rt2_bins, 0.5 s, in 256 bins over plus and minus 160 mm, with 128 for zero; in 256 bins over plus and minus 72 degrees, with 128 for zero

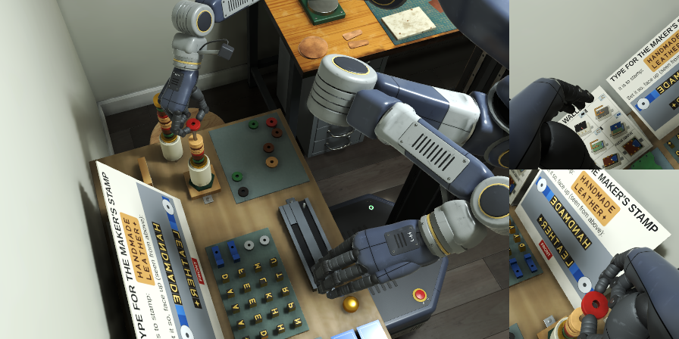R 547 -164 1070, -15 23 -96, 83 56 0, 16, tips 18 25 107, 17 67 108, 6 45 65, -10 42 58, -22 41 52. L 421 319 1261, 25 -4 -97, -95 16 -26, 96, tips 15 12 123, 21 -106 124, 4 -106 125, -13 -107 122, -28 -104 102. Base. Camera 669 549 2022, -19 -50 -85, -94 35 0

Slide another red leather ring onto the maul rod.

0 128 128 93 128 128 128 253 128 128 128 128 128 128 128 128 128 128 128 128 128 128 128 128 128 128 128 128 128 0 128 128 128 128 128 128 128 128 128 128 128 128 128 128 128 128 128 128
